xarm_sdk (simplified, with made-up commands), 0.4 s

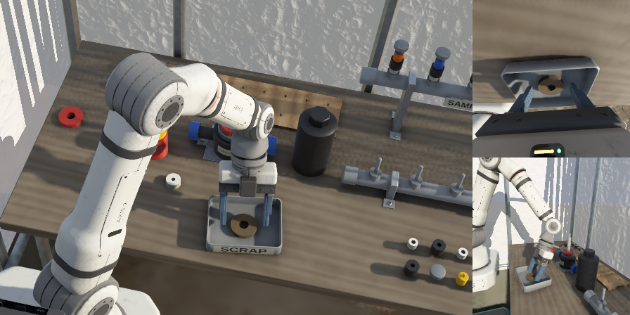R 347 -246 29, -39 -8 -92, 19 -98 0, 74. Camera -530 -320 1354, 61 7 -79, 19 -98 6
arm.set_servo_cartesian([347.2, -245.5, 29.2, 179.9, 23.4, 11.0])
arm.set_gripper_position(575)

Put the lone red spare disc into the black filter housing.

arm.set_servo_cartesian([348.6, -240.7, 103.3, 179.9, 23.3, 11.0])
arm.set_gripper_position(586)
